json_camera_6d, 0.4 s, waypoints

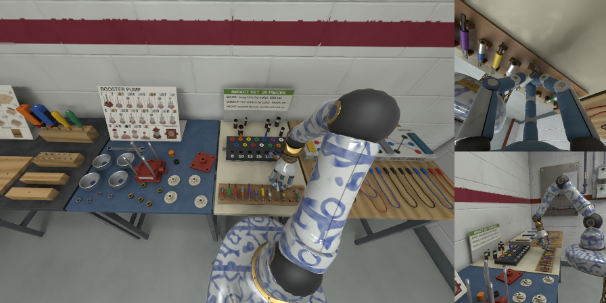R 235 154 751, -9 82 56, 99 4 10, 7, tips 0 -17 147, 8 6 145, -5 4 145. Base. Camera 728, 0 -63 -78
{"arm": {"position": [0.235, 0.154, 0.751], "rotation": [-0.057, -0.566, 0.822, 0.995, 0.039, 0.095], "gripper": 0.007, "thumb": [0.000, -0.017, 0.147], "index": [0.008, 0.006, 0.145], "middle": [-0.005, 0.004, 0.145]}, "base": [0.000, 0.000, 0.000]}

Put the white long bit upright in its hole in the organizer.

{"arm": {"position": [0.260, 0.067, 0.787], "rotation": [0.003, -0.866, 0.500, 1.000, 0.014, 0.017], "gripper": 0.000, "thumb": [0.000, -0.006, 0.142], "index": [0.004, -0.002, 0.142], "middle": [-0.003, -0.003, 0.142]}, "base": [0.000, 0.000, 0.000]}
